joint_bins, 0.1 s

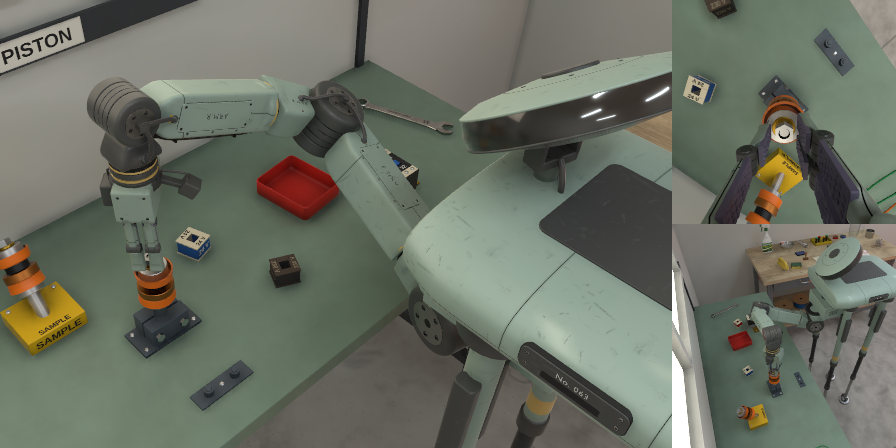R joints 13 111 -65 94 -65 112 -136, 585 285 183, 0 0 -100, -73 69 0, 28. Torso joints 598. Base. Camera -133 660 978, 50 -53 -69, -70 -71 4

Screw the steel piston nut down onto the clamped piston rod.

128 128 128 128 128 128 128 25 128 128 128 128
